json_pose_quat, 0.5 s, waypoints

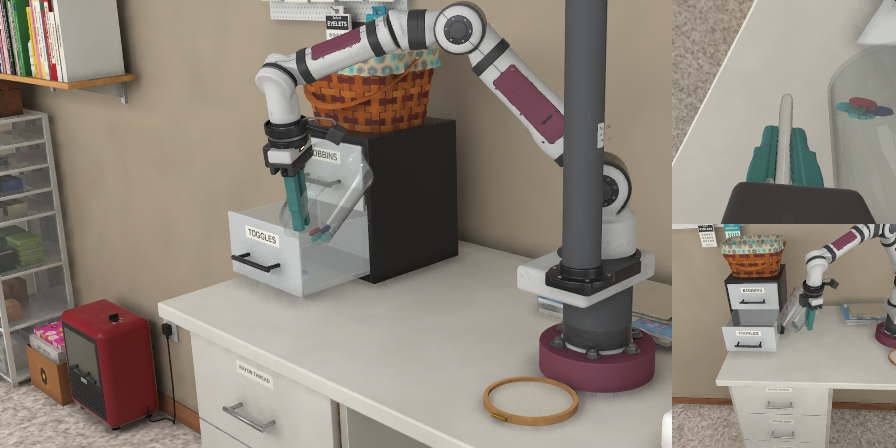R 403 237 216, 9 -16 -98, 43 -88 19, 10. Camera -765 1143 636, 74 -62 -28, -65 -75 -5
{"arm": {"position": [0.403, 0.237, 0.216], "rotation": [0.091, 0.970, 0.223, 0.025], "gripper": 0.010}}

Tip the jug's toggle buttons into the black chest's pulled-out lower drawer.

{"arm": {"position": [0.524, 0.224, 0.229], "rotation": [0.109, 0.957, 0.226, 0.144], "gripper": 0.000}}
